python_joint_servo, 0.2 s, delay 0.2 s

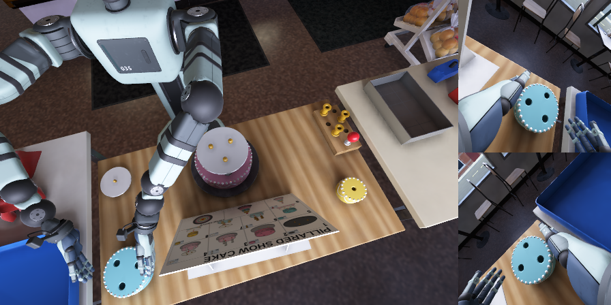R joints 100 27 47 72 5 -6 43, 688 -95 144, 25 91 -33, 67 -41 -62, 24, tips 46 87 63, 22 120 81, 3 129 86, -15 122 82. L joints 103 9 45 73 15 11 67, 683 -18 142, 41 -84 -34, -57 -53 62, 25, tips 46 -87 63, 22 -121 81, 4 -128 86, -14 -121 82. Torso joints 686. Base. Camera 653 311 799, -40 -4 -91, 1 100 -5
right.servo_j([1.751, 0.478, 0.814, 1.252, 0.091, -0.108, 0.756])
right.gripper.move(0.024)
right.move_thumb(0.046, 0.087, 0.063)
right.move_index(0.022, 0.120, 0.081)
right.move_middle(0.003, 0.129, 0.086)
right.move_ring(-0.015, 0.122, 0.082)
left.servo_j([1.795, 0.151, 0.785, 1.271, 0.256, 0.186, 1.170])
left.gripper.move(0.025)
left.move_thumb(0.046, -0.087, 0.063)
left.move_index(0.022, -0.121, 0.081)
left.move_middle(0.004, -0.128, 0.086)
left.move_ring(-0.014, -0.121, 0.082)
torso.move(0.686)
base.move(0.000, 0.000, 0.000)

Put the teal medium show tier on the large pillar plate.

right.servo_j([1.620, 0.424, 0.806, 1.168, 0.019, -0.060, 0.735])
left.servo_j([1.666, 0.095, 0.757, 1.171, 0.199, 0.234, 1.146])
left.move_thumb(0.047, -0.087, 0.063)
left.move_index(0.022, -0.120, 0.081)
left.move_middle(0.004, -0.129, 0.085)
left.move_ring(-0.014, -0.121, 0.083)
